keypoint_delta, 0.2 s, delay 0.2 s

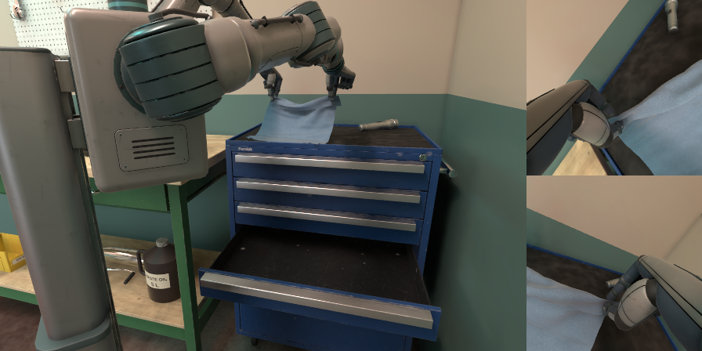R 243 67 1085, 5 92 39, 63 -33 71, 0, tips 15 33 121, 18 46 118, 7 32 70, -8 29 64, -17 31 56. L 38 81 1239, -5 100 -8, -60 -10 -79, 0, tips 16 -43 120, 17 -56 121, 7 -33 70, -8 -28 64, -17 -31 56. Camera 606, -1 30 95, 100 2 0

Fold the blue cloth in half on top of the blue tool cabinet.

R501498500502499501502498501t503527488i505476485m500500500r500500499l501500501 L504499501499499499499499499t503477487i505529487m500501500r500500499l500500501
